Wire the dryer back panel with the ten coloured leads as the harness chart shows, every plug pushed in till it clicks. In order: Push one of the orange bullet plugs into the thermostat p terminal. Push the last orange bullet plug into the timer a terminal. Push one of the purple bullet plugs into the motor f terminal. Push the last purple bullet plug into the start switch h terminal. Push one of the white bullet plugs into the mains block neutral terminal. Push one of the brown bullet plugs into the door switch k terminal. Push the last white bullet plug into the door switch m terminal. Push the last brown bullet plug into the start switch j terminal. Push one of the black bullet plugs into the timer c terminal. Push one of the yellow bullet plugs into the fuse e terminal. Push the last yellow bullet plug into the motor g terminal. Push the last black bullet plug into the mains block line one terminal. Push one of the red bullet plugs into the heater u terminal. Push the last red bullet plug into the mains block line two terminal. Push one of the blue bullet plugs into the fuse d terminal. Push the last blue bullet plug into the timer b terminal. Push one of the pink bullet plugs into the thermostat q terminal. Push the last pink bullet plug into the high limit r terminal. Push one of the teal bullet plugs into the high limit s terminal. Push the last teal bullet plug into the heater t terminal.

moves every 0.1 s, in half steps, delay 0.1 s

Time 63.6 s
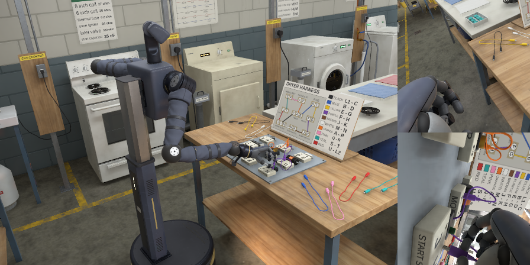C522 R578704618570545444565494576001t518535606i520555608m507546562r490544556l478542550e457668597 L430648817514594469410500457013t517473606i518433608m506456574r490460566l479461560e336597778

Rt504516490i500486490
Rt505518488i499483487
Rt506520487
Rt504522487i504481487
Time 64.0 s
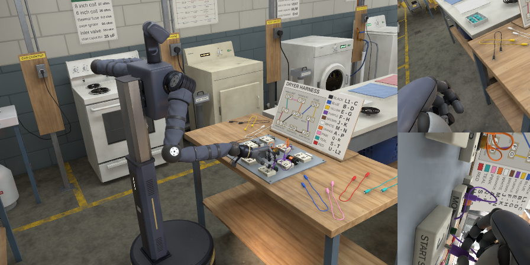C522 R578705618570545444565494576000t519535605i519556608m507546562r490544556l478542550e457668597 L430649817515594469410500457013t517473606i518433608m506456574r490460566l479461560e336597778

Rt504524485i505479485
hold
R502500499
R502496499i505479484
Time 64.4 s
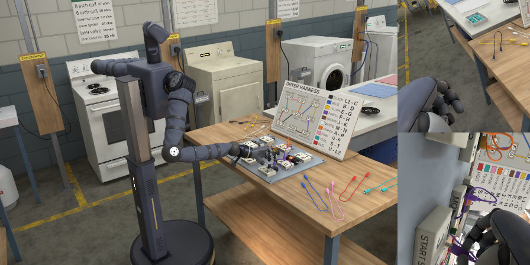C522 R578705618570545444565494576000t519536605i519556608m507546562r490544556l478542550e457668597 L430649817515594469410500457013t517473606i518433608m506456574r490460566l479461560e336597778

R499494496497502502500
R497494492492502506500t503520487i505481487r500500499
R497496492490500507500t502516490i503485490m500500499r500500498l500501499
R498498494492500506500t501511494i502489494
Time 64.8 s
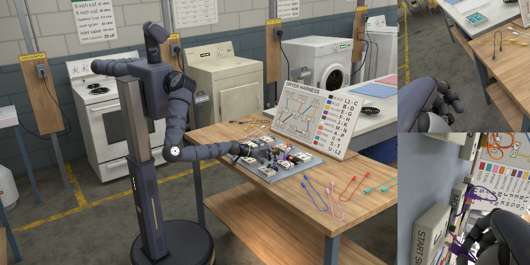C522 R578704616568545442565499576000t520536606i519556608m507546562r490544556l478542550e458665593 L430649817514594469410500457013t517473606i518433608m506456574r490460566l479461560e336597778

R498502497t501510494r500500499
R499506498l500500501
R500508500
R500506500
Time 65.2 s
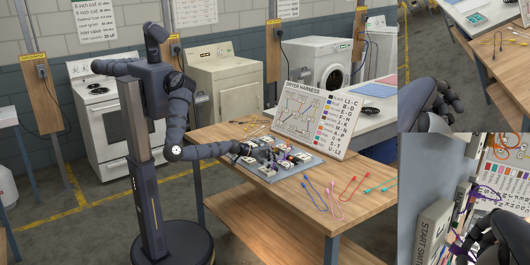C522 R577704616567545441565502576000t520535606i519556608m507546561r490544555l477543550e459665593 L430648817514594469410500457013t517473606i518433608m506456574r490460566l479461560e336597778

R500508500t501512494i503488493m500500501r500500501
R500510500t501515492i503486491l501499501
R500510500t502517490i504484489
Rt503519488i505482487
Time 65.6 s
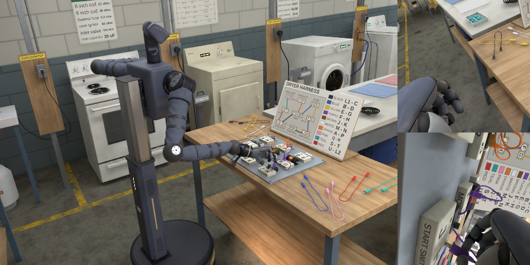C522 R577705616567544441565502576000t519535606i519556608m507546562r490543556l478542551e459666594 L430649817515594469410500457013t517473606i518433608m506456574r490460566l479461560e336597778

Rt503521487i505480485
Rt503523485i505478483
hold
R499504498
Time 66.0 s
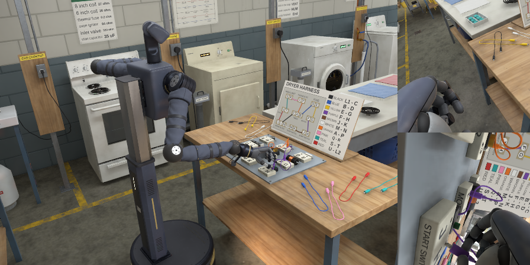C522 R577705616567545441565502576000t518536606i519556608m507546562r490543556l478542551e459666593 L430649817515594469410500457013t517473606i518433608m506456574r490460566l479461560e336597778

R499500498500500503500e505490486
R496494501
R492492503497500502500t503522486i505479484
R492492503495500504500t502518490i504483488m500500499r500500499l500501499
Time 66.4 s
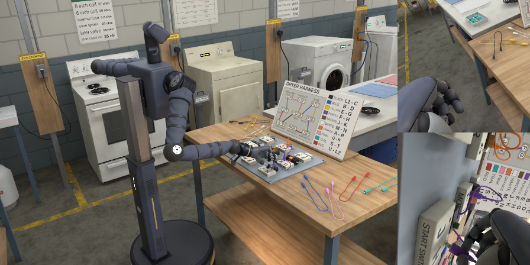C522 R576704616566545440565503576000t519536606i519556608m507546562r490543556l478542551e459664591 L430648817514594469410500457013t517473606i518433608m506456574r490460566l479461560e336597778

R494498502t501513493i503486491r500501498
R498502501498500501500t501510495i502489494r500501499
R500506500
R501506502m500500501r500499501
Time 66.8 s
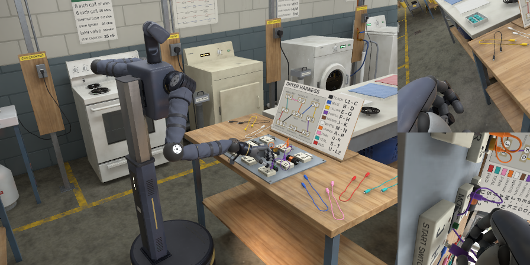C522 R576704616566545440565506575000t519535606i519556608m507546561r490544555l478542550e460663591 L430648817514594469410500457013t517473606i518433608m506456574r490460566l479461560e336597778

R500506500
R500506500
R500508500
Rt501512494i503488492l501499501
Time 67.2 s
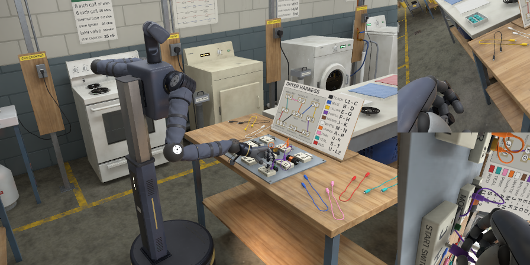C522 R576705617566545440565506575000t519535606i519556608m507546562r490543555l478542550e460664592 L430649817514594469410500457013t517473606i518433608m506456574r490460566l479461560e336597778

Rt501514492i503485490
Rt502517490i504483488
Rt502519488i504481486
R497506500t503522486i505479483
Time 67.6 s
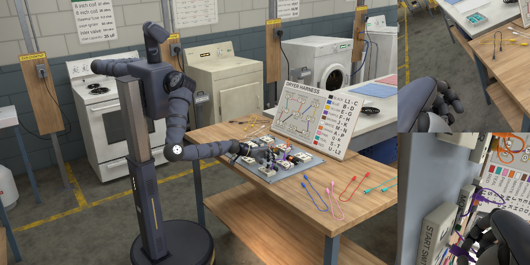C522 R576705617566545440565506575000t518535606i519556608m507546562r490543556l478542551e460664592 L430649817514594469410500457013t517473606i518433608m506456574r490460566l479461560e336597778

R496506501t503523485i506478482
R492508503i505478482
R491510504
R491510504
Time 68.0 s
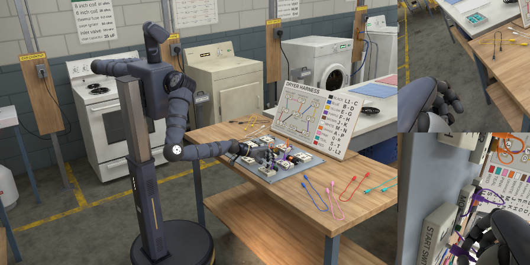C522 R575705617566544440565505575000t517536606i519556608m507546562r490543556l478542551e459664592 L430649817514594469410500457013t517473606i518433608m506456574r490460566l479461560e336597778

R491512504
R491514504
R491516501
R492518499
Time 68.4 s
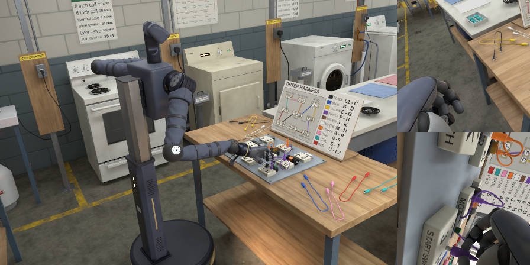C522 R575705618566544440565505576000t516536606i518556609m507546562r490543556l478542551e458665593 L430649817515594469410500457013t517473606i518433608m506456574r490460566l479461560e336597778

R493520497
R492524496
R494522495
R494522495
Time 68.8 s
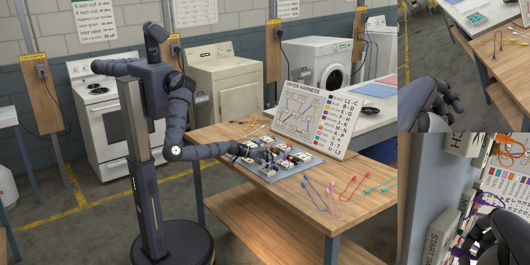C522 R575706618567544440565505576000t516536606i518557609m507546562r490543556l478542551e458666594 L430649817515594469410500457013t517473606i518433608m506456574r490460566l479461560e336597778

R492524496
R494526495
R494524495
hold
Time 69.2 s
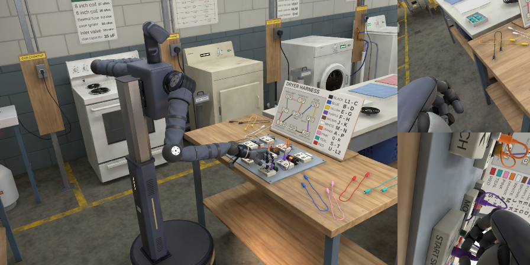C522 R575708618567544440565505576000t515536606i518557609m507546562r490543556l478542551e458666595 L430649817515594469410500457013t517473606i518433608m506456574r490460566l479461560e336597778

hold
R496512498t503513492i503486491
R499506498t500501499i500498499
R500502500t500499500i500501500
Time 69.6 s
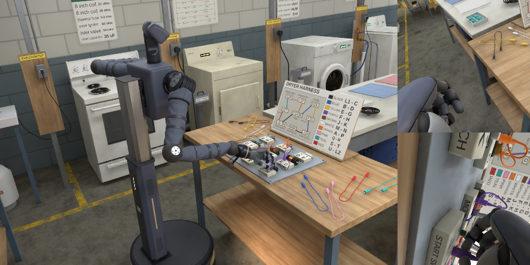C522 R575708618566545440565505576000t515536606i518557609m507546562r490543556l478542551e458666594 L430649817514594469410500457013t517473606i518433608m506456574r490460566l479461560e336597778

R499500498t500497500i500503500
R500496497t500496500i499504500
R502494499t500493501i499508499m500499502r500499502l500499501
Rt501493502i499509499m500499506r500498504l500499504
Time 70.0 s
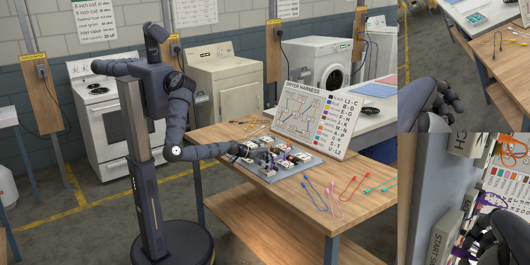C522 R575707618566545440565506575008t515531606i518562609m507545563r490543556l478541551e458665593 L430648817514594469410500457013t517473606i518433608m506456574r490460566l479461560e336597778

R500496500t502496500i500506499r500499503l500499503
R500496500i500502500m500500506r500499506l501499505
Rm500500506
Rt501500500i500499500m500499505r500500504l500500503
